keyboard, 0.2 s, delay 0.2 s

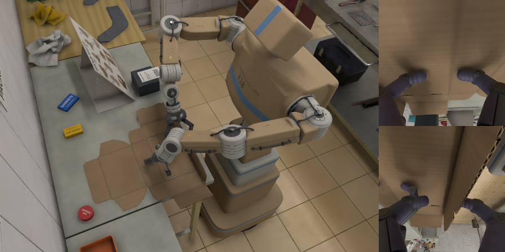R 14 1133 775, 21 89 -41, 89 -1 45, 42, tips 0 -28 130, 0 31 133. L -81 1185 710, -19 89 42, -91 0 -41, 46, tips 0 32 131, 0 -32 130. Base. Camera 1189, 4 80 60, 100 -5 0

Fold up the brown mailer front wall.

R> a11 f4 s5 j1 x13 index 0 -2 0 L> z5
